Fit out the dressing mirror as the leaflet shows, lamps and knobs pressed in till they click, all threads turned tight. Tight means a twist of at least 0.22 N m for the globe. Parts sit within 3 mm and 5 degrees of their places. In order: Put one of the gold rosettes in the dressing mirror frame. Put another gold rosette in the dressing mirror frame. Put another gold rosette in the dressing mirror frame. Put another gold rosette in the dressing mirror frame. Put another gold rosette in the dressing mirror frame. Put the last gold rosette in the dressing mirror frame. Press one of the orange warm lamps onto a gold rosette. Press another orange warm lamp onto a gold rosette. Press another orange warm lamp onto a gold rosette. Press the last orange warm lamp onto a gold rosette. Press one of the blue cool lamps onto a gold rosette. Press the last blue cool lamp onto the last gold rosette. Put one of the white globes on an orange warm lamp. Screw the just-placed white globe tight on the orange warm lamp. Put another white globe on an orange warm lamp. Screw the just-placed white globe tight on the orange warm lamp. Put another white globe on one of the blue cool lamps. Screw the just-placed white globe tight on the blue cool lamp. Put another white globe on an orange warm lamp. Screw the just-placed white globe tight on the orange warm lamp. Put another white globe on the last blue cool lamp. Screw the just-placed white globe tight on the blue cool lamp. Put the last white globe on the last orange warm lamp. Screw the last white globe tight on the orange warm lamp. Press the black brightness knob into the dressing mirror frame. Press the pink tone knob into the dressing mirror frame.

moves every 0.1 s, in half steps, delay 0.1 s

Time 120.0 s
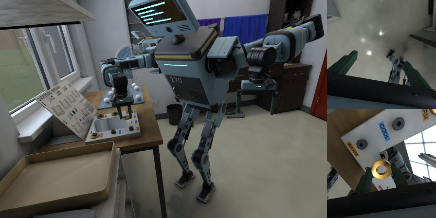C523 R441595466500600501400500501044e408533538 L586574408500600500406500534110e652501446

R535512435498492499500
R525516457
R512510479499498502500
hold
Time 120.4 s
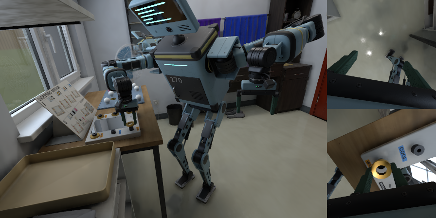C523 R447598453501600501400501496044e414534523 L586574408500600500406500534110e652501446

hold
hold
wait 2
R500502500
R498506499
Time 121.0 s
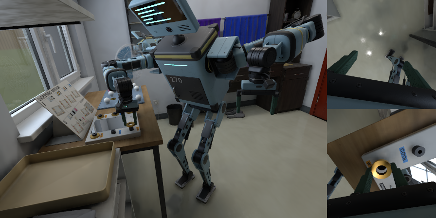C523 R448598453500600500400500496044e415534522 L586574408500600500406500534110e652501446

R497508501
R499508502
R500510500
R500512500
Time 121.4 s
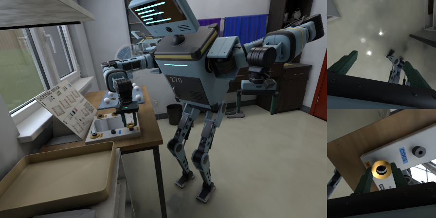C523 R447599453500600500400500496044e415535522 L586574408500600500406500534110e652501446

R500512500
R500512500
R500512500
R500510500
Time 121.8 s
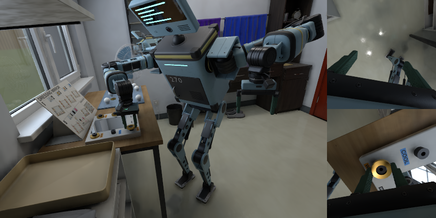C523 R447602453500600500400500496044e415536522 L586574408500600500406500534110e652501446

R500510500
R500512500
R500512500
R502510501
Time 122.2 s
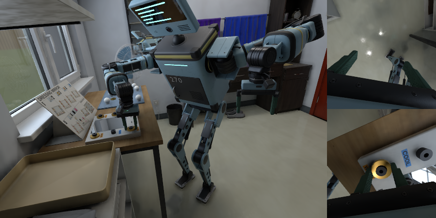C523 R447604453500600500400500496044e415538522 L586574408500600500406500534110e652501446

R502508501
R500500500
hold
hold
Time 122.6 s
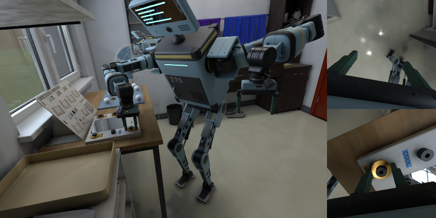C523 R447605453500600500400500496044e415538522 L586574408500600500406500534110e652501446

hold
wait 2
R500500500500500500516
hold
hold
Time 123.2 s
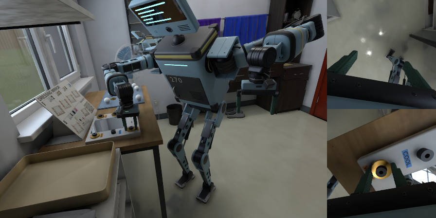C523 R447605453500600500400500496051e415538522 L586574408500600500406500534110e652501446

hold
hold
R502498501
R502494501
R500478500
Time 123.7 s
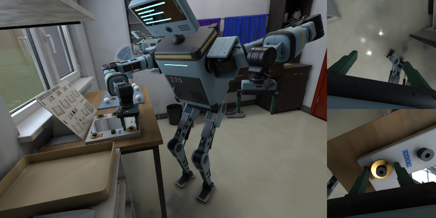C523 R447605453500600500400500496060e415538522 L586574408500600500406500534110e652501446

R497462505
R487456525
R476458552
R465470578
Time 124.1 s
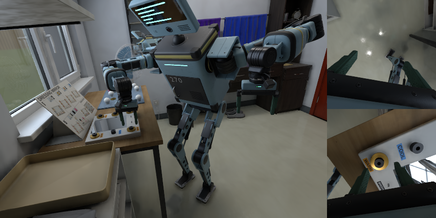C523 R445596459500600500400500496060e412533528 L586574408500600500406500534110e652501446

R459480595
R457488604
R456492606e479486612
R456496603
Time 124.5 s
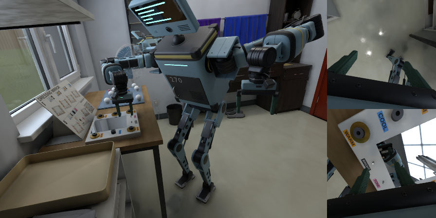C523 R437593478500600500400500496060e406532544 L586574408500600500406500534110e652501446

R456498603
R455500605
R456500606
R456500606502502501500
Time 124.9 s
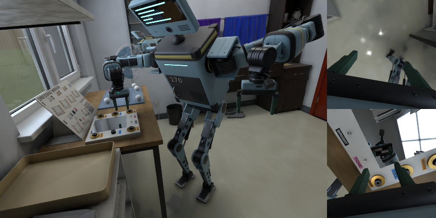C523 R427593500501600500400500496060e405531570 L586574408500600500406500534110e652501446

R456500603
R456500603
R456500603
R457500604
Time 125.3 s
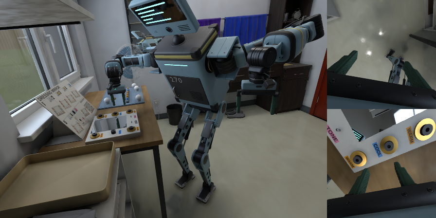C523 R417593522500600499400500497060e412531596 L586574408500600500406500534110e652501446

R457500604
R456500603502502501500
R455500605
R457500604503500499500e567504565 Le500498500
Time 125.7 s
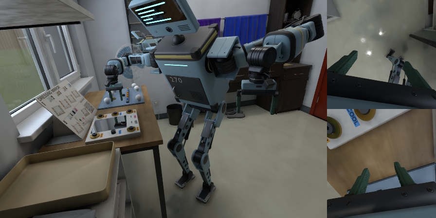C523 R407593547500600499400500497060e429531621 L586574408500600500406500534110e652501446

R457498604503500499500e565508554
R456498603e560506546
R457500604e556502539
R457500604e551504532
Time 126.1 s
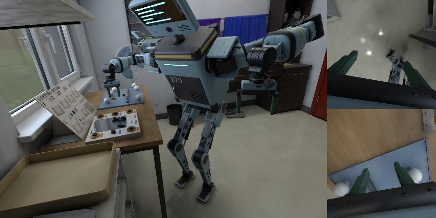C523 R398593567501600499400501497060e439532630 L586574408500600500406500534110e652501446

R457500604
R457502604
R457502604503502499500
R458504603e516502509
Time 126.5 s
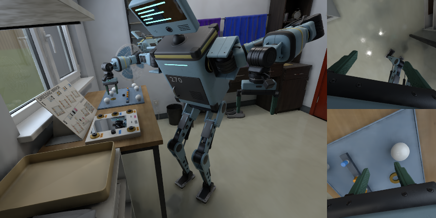C523 R389593589501600499400501498060e449532636 L586574408500600500406500534110e652501446

R461506592e509506504
R470512572e508504503
R481514548
R490506522
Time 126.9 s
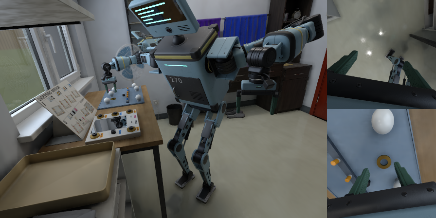C523 R381596607501600500400501498060e451532637 L586574408500600500406500534110e652502446

hold
hold
hold
R501518498
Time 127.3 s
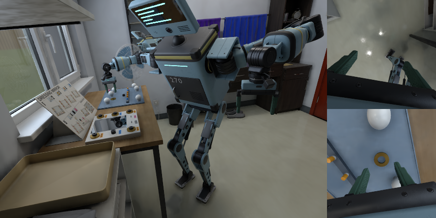C523 R381596608501600500400501498060e451532637 L586574408500600500406500534110e652502447

R500536500
R500552500
R500558500e492508497
R502548501
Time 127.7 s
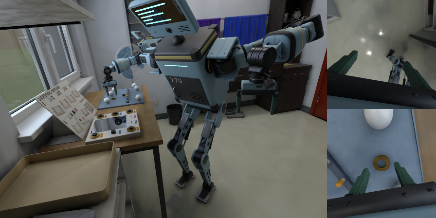C523 R381604608501600500400501498060e450532637 L586574408500600500406500534110e652502447

R500532500
R500522500
R500516500
R500510500
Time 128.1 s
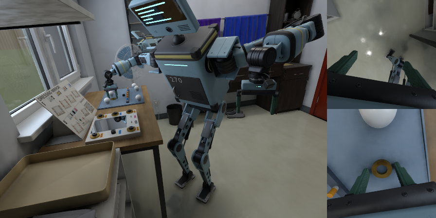C523 R381611608500600500400500499060e449533636 L586574408500600500406500534110e652501446

hold
R500502500
R500502500500498500478
hold
R500502500500500500500
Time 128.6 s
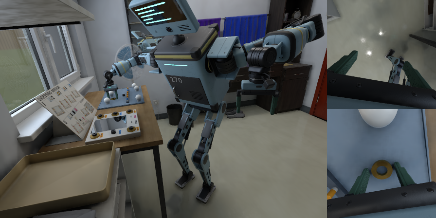C523 R381612608500600500400500498056e448533636 L586574408500600500406500534110e652501446

hold
hold
hold
R501482498
R502458494
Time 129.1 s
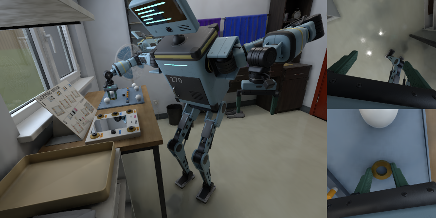C523 R381612608500600500400500498044e448533636 L586574408500600500406500534110e652501446

R508436471e511500505
R513428443500498500500
R520440419500496500500
R524460405
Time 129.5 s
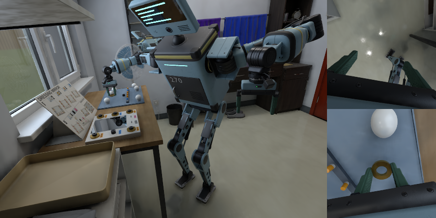C523 R383598600500600500400500497043e449532636 L586574408500600500406500534110e652501446

R526476396500496500500e466500482
R528486393e458504476
R527492390498496499500e453502473
R527498390498496499500e448498466
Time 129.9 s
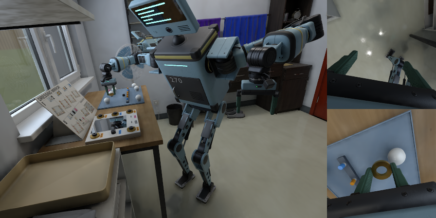C523 R388593581500600501400500495043e444532633 L586574408500600500406500534110e652501446

R528502393498496499500e444498459
R529502391498494499500
R529502391
R527502390497496501500
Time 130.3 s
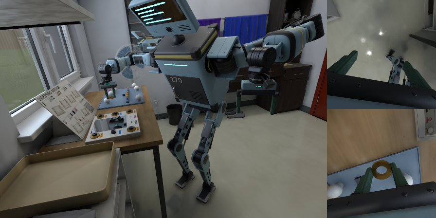C523 R394593558500600500400500491043e432532624 L586574408500600500406500534110e652501446

R527500390497496501500
R529500391500496500500
R529500391500496500500
R528502393498496499500e448494410
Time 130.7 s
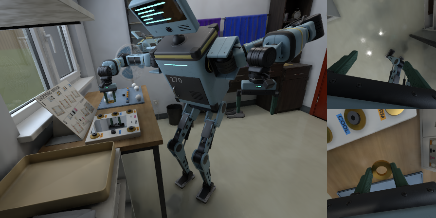C523 R402593531500600501401500488043e415531604 L586574408500600500406500534110e652501446

R529502391498494499500
R526500392
R528500393498496499500
R528500393498496499500
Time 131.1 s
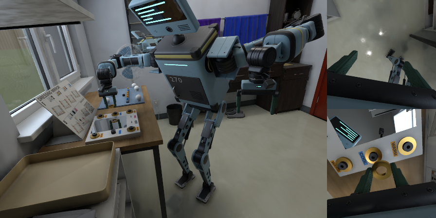C523 R407593511500600501401500485043e408530587 L586574408500600500406500534110e652501446

R528500393499496502500e482496393
R528500393499496502500e490494388
R528500393498496499500e497498391
R529504394498496499500
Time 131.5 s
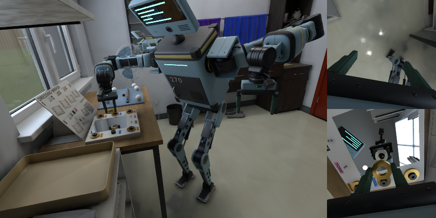C523 R413593488500600501402500482043e404530563 L586574408500600500406500534110e652501446

R529504391497496501500
R529506394500496500500
R527512397500496500500
R526518406
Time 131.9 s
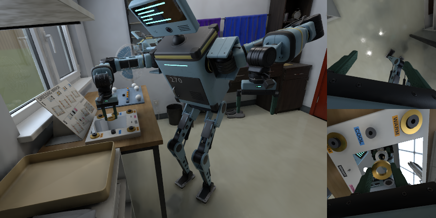C523 R420594465501600501402501479043e407532540 L586574408500600500406500534110e652501446

R519522430
R511524456
R503516482
R501506496
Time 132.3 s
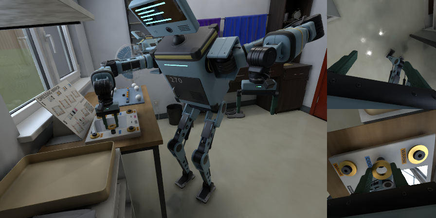C523 R424598449500600501402500478043e414535524 L586574408500600500406500534110e652501446

R499500502500498500500
R500500500500498500500
R500500500
hold
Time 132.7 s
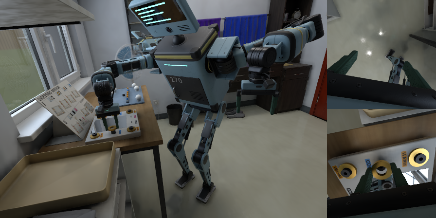C523 R424599448500600500403500478043e414535524 L586574408500600500406500534110e652501446

R501504498
R502508497
R502510497
R501508498
